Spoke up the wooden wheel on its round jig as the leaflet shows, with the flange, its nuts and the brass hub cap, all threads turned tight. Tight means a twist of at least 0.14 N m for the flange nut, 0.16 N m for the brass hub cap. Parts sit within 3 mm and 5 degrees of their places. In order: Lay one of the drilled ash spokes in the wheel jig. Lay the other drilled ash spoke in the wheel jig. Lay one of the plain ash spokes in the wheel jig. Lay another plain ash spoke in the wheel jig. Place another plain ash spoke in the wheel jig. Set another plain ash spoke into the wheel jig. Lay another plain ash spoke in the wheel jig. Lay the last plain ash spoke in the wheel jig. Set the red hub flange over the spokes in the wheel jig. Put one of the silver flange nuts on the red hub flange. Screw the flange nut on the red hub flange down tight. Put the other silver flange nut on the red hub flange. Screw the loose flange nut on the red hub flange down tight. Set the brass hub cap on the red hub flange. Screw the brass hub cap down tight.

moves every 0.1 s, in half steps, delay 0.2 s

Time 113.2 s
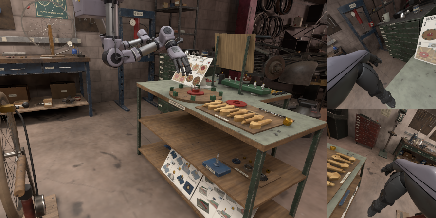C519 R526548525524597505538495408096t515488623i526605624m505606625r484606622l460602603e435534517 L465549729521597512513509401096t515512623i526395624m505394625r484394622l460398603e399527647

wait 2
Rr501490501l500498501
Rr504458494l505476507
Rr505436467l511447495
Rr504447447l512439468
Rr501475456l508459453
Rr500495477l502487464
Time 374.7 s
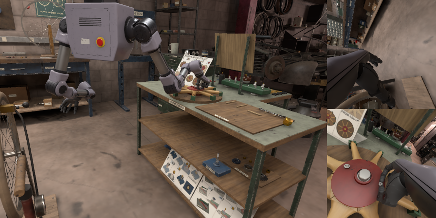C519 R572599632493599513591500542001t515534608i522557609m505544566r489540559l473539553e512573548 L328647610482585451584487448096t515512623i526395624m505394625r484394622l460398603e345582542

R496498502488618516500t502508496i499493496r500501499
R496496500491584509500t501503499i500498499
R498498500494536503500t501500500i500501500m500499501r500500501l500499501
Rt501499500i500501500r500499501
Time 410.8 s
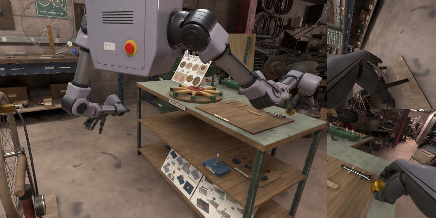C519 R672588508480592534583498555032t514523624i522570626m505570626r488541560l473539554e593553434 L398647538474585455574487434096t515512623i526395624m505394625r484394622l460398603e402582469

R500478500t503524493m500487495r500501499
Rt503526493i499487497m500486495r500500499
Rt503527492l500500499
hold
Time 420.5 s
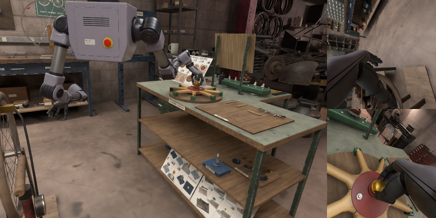C519 R565589644501600500592499460031t514523625i522569625m505570626r488543556l472540551e508559579 L321647583492585448593487464096t515512623i526395624m505394625r484394622l460398603e350582520

hold
R500500500500500500500
hold
hold
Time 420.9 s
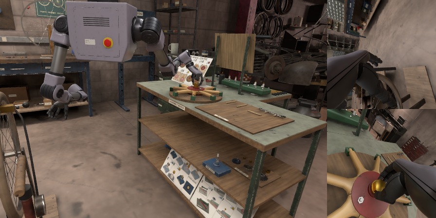C519 R565589644501600500588499452031t514523625i522569625m505570626r488543556l472540551e507555583 L322647583492585448593487464096t515512623i526395624m505394625r484394622l460398603e350582520

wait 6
Rt503521494i499490497m500488495
Rt500504500i500498500m500498500
Rt500499500i500501500m500501500
hold
Rt500500499i500501500m500501500
Rt500499500m500501500
Rt500496500i500504500m500504500
Rt501493500i501507500m500507500r500498504l500499503
Rt501495500m500505500r500499505l501498505
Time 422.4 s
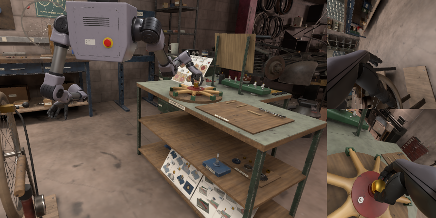C519 R565589644501600500588499453037t514520624i523571626m505572626r488543556l472540551e507556583 L321647583492585448593487464096t515512623i526395624m505394625r484394622l460398603e350582520

Rt501499500i500502500m500502500r500499505l501498506
Rm500499499r500499506l500499505
Rl500499504
R500500500500484500500t500501500r500499504
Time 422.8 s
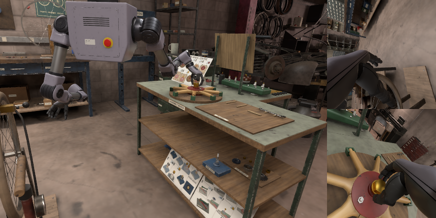C519 R565589644501600500588499452047t515516625i523577626m505577626r488542561l473538556e507556583 L321647583492585448593487464096t515512623i526395624m505394625r484394622l460398603e350582520

R500502502500444502500
R502504500498408502500
R502502498498392500500r500500501
R500498498500390500500
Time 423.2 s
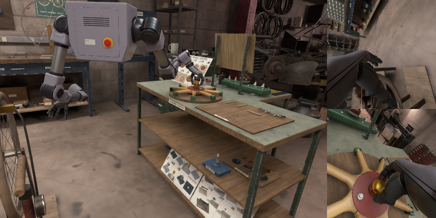C519 R565589644500600500597500476045t515517625i523577626m505576625r489540565l473537559e507559580 L321647583492585448593487464096t515512623i526395624m505394625r484394622l460398603e350582520

R500498500502388500500
R502498500502390502500
R502498500500388502500
R500498500500390502500
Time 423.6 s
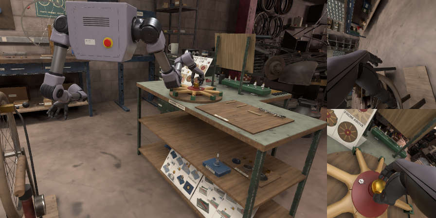C519 R565589644501600499586500551045t515517625i523577626m505576625r489540566l473537559e514569562 L321647583492585448593487464096t515512623i526395624m505394625r484394622l460398603e350582520

R500498500502390502500
R500498500502388504500
R502496500500388504500
R502496502500392504500
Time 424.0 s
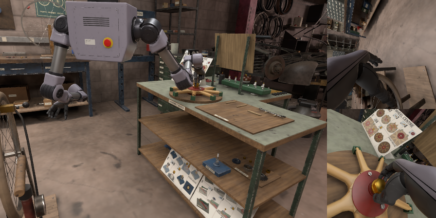C519 R565590644501600499524501597045t515517625i523577626m505576625r489540566l473537559e530566549 L321647583492585448593487464096t515512623i526395624m505394625r484394622l460398603e350582520

R502496502502390504500
R502498502502392502500t500503500i500496500m500498500
R502498502500402502500t500505500i499494500m500495500
R498498502498410502500t500505500i500499500
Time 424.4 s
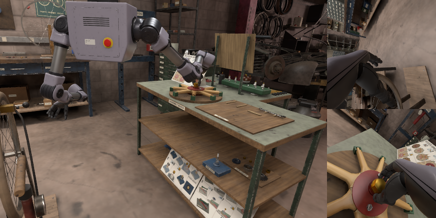C519 R565589644501600500448501586045t515517625i523576626m505576625r489540566l473537559e540555554 L321647583492585448593487464096t515512623i526395624m505394625r484394622l460398603e350582520

R496496500498438502500t500505500m500495500
R498498498500474500500t500505500i500500499m500498500
Rt500505500m500501500
R500502496498504500500t500504499i500496499m500498499
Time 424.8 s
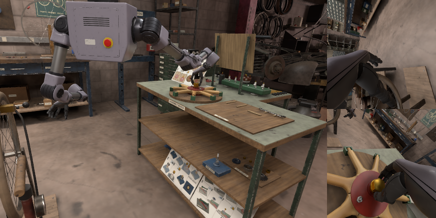C519 R565589644500600500412500548036t515522625i523575626m505572625r489540566l473537559e537542573 L321647584492585448593487464096t515512623i526395624m505394625r484394622l460398603e350582520

R500502500498534500500t501511497i499492499m500492498r500500498l500501498
R500502500500568500500t502514496i499491499m500489497r500500497l500500497
R499502494500590500500t502517495i499491498
R497500494500602500500t503519495i499491498m500490497r500500497l500500498
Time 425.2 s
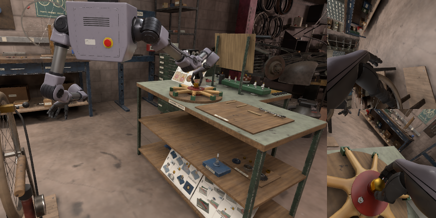C519 R565589644501600499421501561032t514525624i523572625m505570625r489540565l473538558e538544571 L322647584492585448593487464096t515512623i526395624m505394625r484394622l460398603e350582520

R498502496500608500500t504520494i499490498m500489496r500500497l500500498
R496502496502612500500l500500498
R496502498502610500500r500500497l500500498
R494502501502612500500l500501498
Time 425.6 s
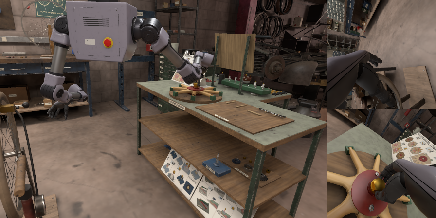C519 R565589644500600499480501598031t514526624i523571625m505571625r489540561l473538555e540557551 L322647583492585448593487464096t515512623i526395624m505394625r484394622l460398603e350582520

R494500501502612500500
R494500503500610500500t504520494r500501497l500501498
R496500502500612500500
R496500504500610500500
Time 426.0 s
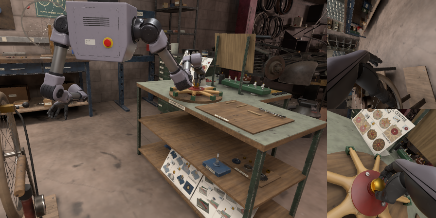C519 R565589643500600500556500583031t514525624i523571625m505571625r489540559l473538553e529567549 L322647583492585448593487464096t515512623i526395624m505394625r484394622l460398603e350582520

R496500504498610498500t505521494r500501499l500501499
R496500504498610498500
R497500506500608498500
R499500506500612500500
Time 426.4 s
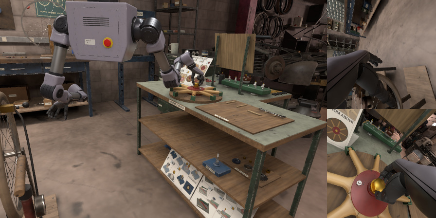C519 R565589643500600500598500519031t514525624i523570625m505570625r488542556l472539551e512569564 L321647583491585448593487464096t515512623i526395624m505394625r484394622l460398603e350582520

R499500506500588500500
R501500506500546498500
hold
Rt507521494r500501500l500501500
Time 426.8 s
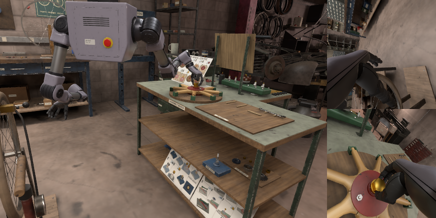C519 R564589643500600500589500454031t513525624i523570625m505570625r488542556l472540551e507557581 L321647583492585448593487464096t515512623i526395624m505394625r484394622l460398603e350582520

hold
R500498502500500500500
hold
hold
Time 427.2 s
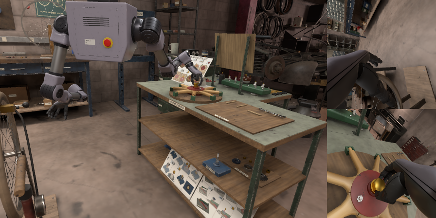C519 R564589643501600499588499452031t514525624i523571625m505570625r488543556l472540551e507556583 L321647583492585448593487464096t515512623i526395624m505394625r484394622l460398603e350582520

hold
R500500502500500500500
hold
hold
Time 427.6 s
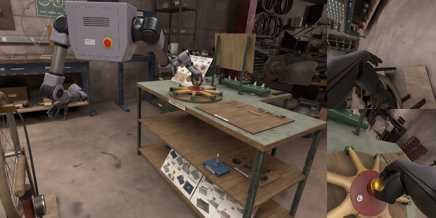C519 R564589643500600499588499452031t515525624i523571625m505570625r488543556l472540551e507556583 L321647583492585448593487464096t515512623i526395624m505394625r484394622l460398603e350582520

hold
Rt503514497i499493499m500493498
Rt501504499i500498499m500498499
Rt500499500i500501500m500501500
hold
Rt500499500i500501500m500501500
Rt500499500m500502500
Rt500497500i500503500m500504500
Rt500495500i500504500m500506500
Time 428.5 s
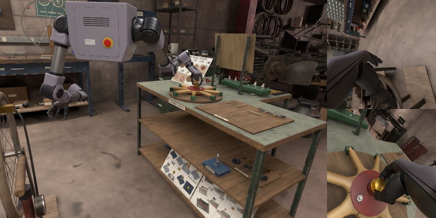C519 R564589643500600499588499452034t515523624i523573625m505571625r488543556l472540551e507556583 L321647583492585448593487464096t515512623i526395624m505394625r484394622l460398603e350582520

Rt500497500m500504500
Rt500497500i500501500r500498504l500498503
Rr500499505l500499504
Rr500499505l500499504
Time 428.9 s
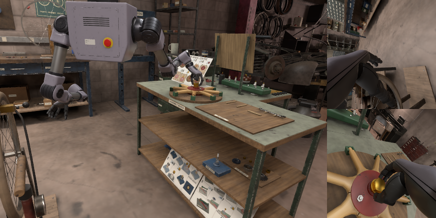C519 R564589643500600499588499452043t515519624i523577625m505577625r488543556l472540551e507556583 L321647583492585448593487464096t515512623i526395624m505394625r484394622l460398603e350582520

R502500500500490500500r500499505l500499505
R502500502502452502500r500499505
R504500502502414502500r500499504l500499503
R502502500500392500500l500499502
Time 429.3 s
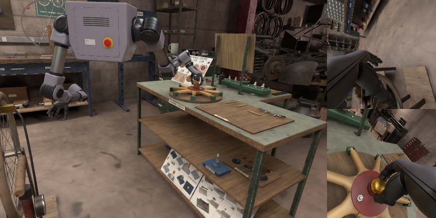C519 R564589644500600499590499457044t515518624i523576625m505577625r489541563l473539557e507556582 L321647583492585448593487464096t515512623i526395624m505394625r484394622l460398603e350582520

R502500500500390500500
R502500502500388500500
R502498500502390500500
R502498500502388500500
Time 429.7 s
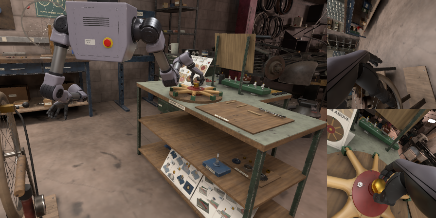C519 R564589644500600499595500530044t515518624i523576625m505577625r489541566l473537559e511568567 L321647583492585448593487464096t515512623i526395624m505394625r484394622l460398603e350582520

R500498500502390502500t500499500
R500498500500388502500
R500498500500390502500
R502498500502390502500
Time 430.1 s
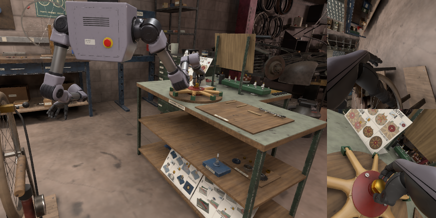C519 R565589644501600499546500589044t515518624i523576625m505577625r489541566l473537560e525568551 L321647583492585448593487464096t515512623i526395624m505394625r484394622l460398603e350582520

R502498502502390504500
R502498502500390504500
R502496502500392502500t500502500i500499500m500498500
R502496502500398502500t500505500i500495500m500495500
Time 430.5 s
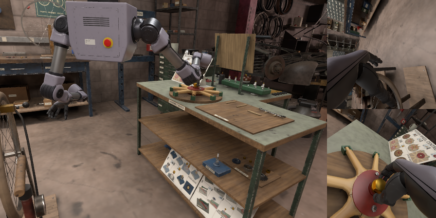C519 R565590644501600499470501596045t515517624i523576625m505577625r489541566l473537560e539559549 L322647583492585448593487464096t515512623i526395624m505394625r484394622l460398603e350582520

R500498502500404502500i499492500m500492500
R496498500500432502500i500501500m500495500
R496498498498468502500t500503500m500499500
R500500496498492500500m500502500
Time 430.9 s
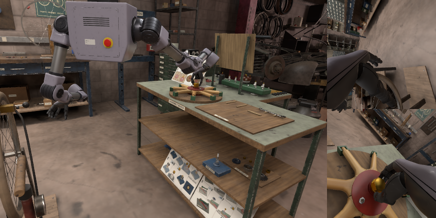C519 R565589644501600501416500554036t515521624i523572625m505571625r489541566l473537560e538546568 L321647583492585448593487464096t515512623i526395624m505394625r484394622l460398603e350582520

R500500498498500500500t500503500
R500502500498526500500t500504500
R500502498500562500500t500500501
R499502494500588498500t500505499i500497500m500497499l500500499
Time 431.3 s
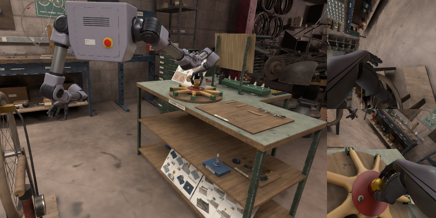C519 R565589644500600500413500549037t515523624i523576625m505572625r489541566l473537560e537541574 L322647583492585448593487464096t515512623i526395624m505394625r484394622l460398603e350582520

R497502494500602500500t501513497i499493499m500493498r500500497l500500498
R496500500502608502500t502522493i499489498m500488496l500500497
R496500500504608502500r500500497
R496500500502610500500t504522493i499490498m500487496r500500497l500500498
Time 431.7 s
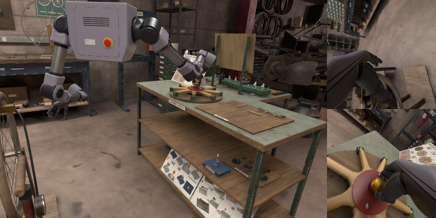C519 R565589644501600498459502591034t514524624i523574625m505573625r489541564l473537558e540554556 L322647583492585448593487464096t515512623i526395624m505394625r484394622l460398603e350582520

R496500502502612500500t504522494l500500498
R496500502502612500500r500500497l500500498
R496500502502610500500r500501497l500500498
R496500504500612500500
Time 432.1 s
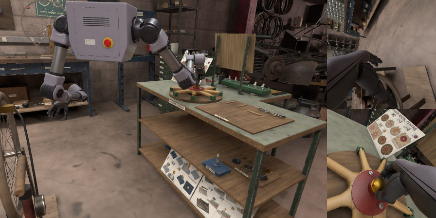C519 R565589643500600500535500594033t514525624i523573625m505571625r489541561l473537555e533564547 L322647583492585448593487464096t515512623i526395624m505394625r484394622l460398603e350582520

R496500504500612498500r500501497l500501498
R496500504498610498500
R499500506500610500500
R499500506500612500500m500489496r500501499l500501498
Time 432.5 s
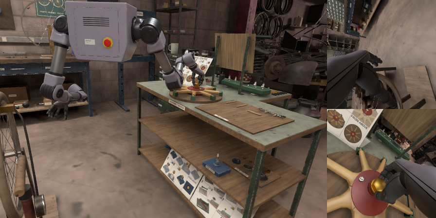C519 R565589643500600500591500542033t514525624i523573625m505571625r488542557l473538553e516570559 L321647583491585448593488464096t515512623i526395624m505394625r484394622l460398603e350582520

R501500506500610498500
R501498506498592498500
R500498504498556498500
Rt506523493i499492499l500501500
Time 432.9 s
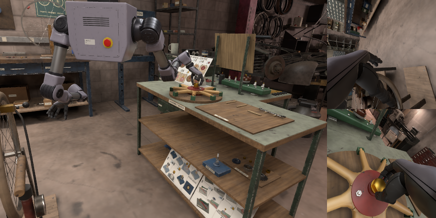C519 R564589643500600500594500466033t513524624i523572625m505571625r488543556l473539551e508561577 L321647583491585448593488464096t515512623i526395624m505394625r484394622l460398603e350582520

hold
hold
R502500502
hold
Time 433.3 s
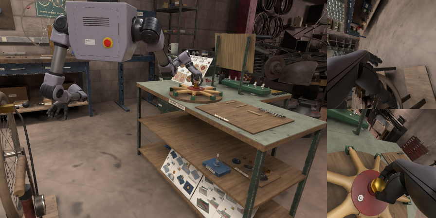C519 R564589643500600499588500452032t514525624i523573625m505571625r488543556l472540551e507556583 L321647583492585448593487464096t515512623i526395624m505394625r484394622l460398603e350582520

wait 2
Rt504515496i499493499m500491497
Rt501505499i500498499m500497499
Rt500499500i500501500m500501500
hold
Ri500501500m500502500
Rt501500500i500501500m500502500
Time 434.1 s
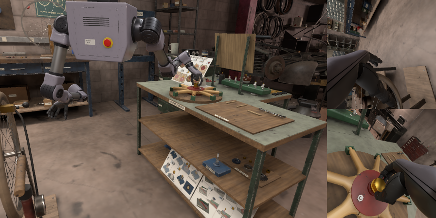C519 R564589643500600499588500452035t514523624i523574625m505572625r488543556l472540551e507556583 L321647583492585448593487464096t515512623i526395624m505394625r484394622l460398603e350582520

Rt501497500i500504500m500504500
Ri500503500
Rt501497500i500501500
Ri500499500
hold
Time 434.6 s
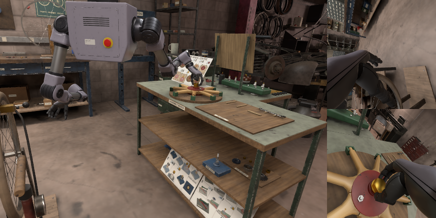C519 R564589644500600499588499453041t514520624i523577625m505576625r488543556l472540551e507556583 L321647583492585448593487464096t515512623i526395624m505394625r484394622l460398603e350582520

Rt500498500r500498505l500499504
R500500500500490500500r500499505l501498505
R500500500500452500500t501499500r500499505l501498506
R502500500500414500500t501499500r500499505l500499504
R502500498500396500500r500499505l500500503
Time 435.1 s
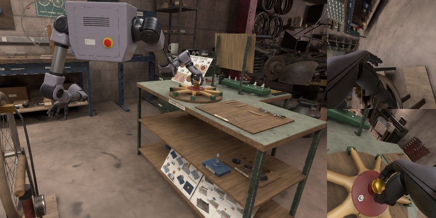C519 R564589644500600500591500458044t514518624i523576625m505576625r488541560l473538555e507556583 L321647583492585448593487464096t515512623i526395624m505394625r484394622l460398603e350582520

R504500500500390500500r500499504l500500502
R502498502502388502500
R502498500502388502500
R502498500502390502500
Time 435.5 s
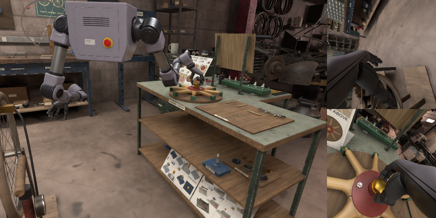C519 R565589644500600499595500530044t515517624i523576625m505576625r489540566l473538559e511568567 L321647583492585448593487464096t515512623i526395624m505394625r484394622l460398603e350582520

R500500500500388500500
R500498500500390502500
R500500500500390502500
R502498502502388504500
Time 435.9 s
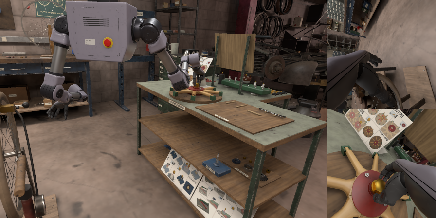C519 R565589644501600499547501588044t515517624i523576625m505576625r489540566l473538559e525568551 L322647583492585448593487464096t515512623i526395624m505394625r484394622l460398603e350582520

R502498502502392504500
R502496502500390504500
R502498502500390502500t500502500i500498500m500498500
R502496502500396502500t500505500i500495500m500495500
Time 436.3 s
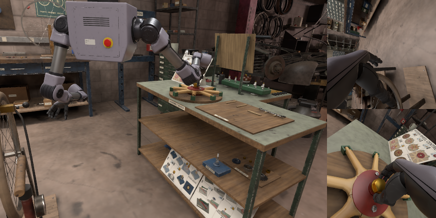C519 R565590644501600499471501596044t515517624i523576625m505576625r489540566l473538559e539559549 L322647583492585448593487464096t515512623i526395624m505394625r484394622l460398603e350582520

R500498502500404502500
R498498500500434502500t500504500i500501500m500495500
R496498498498468502500t500500501i500501500m500499500
R498500498498492500500t500506499i500498500m500498499
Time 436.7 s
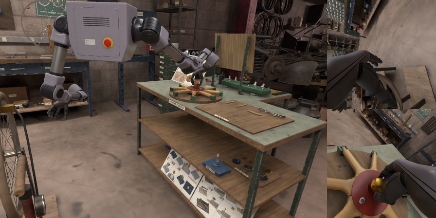C519 R565590644501600501416500554038t515521624i523574625m505572625r489540566l473538559e538546568 L321647583492585448593487464096t515512623i526395624m505394625r484394622l460398603e350582520

Rt501513497i499492499m500494498r500500497l500500498
R502500500500528500500t501511497i499493499m500495498
R502500500500562500500t502510498m500493498r500500497l500500497
R500502496500586500500t502512498i500494499m500493498r500500497
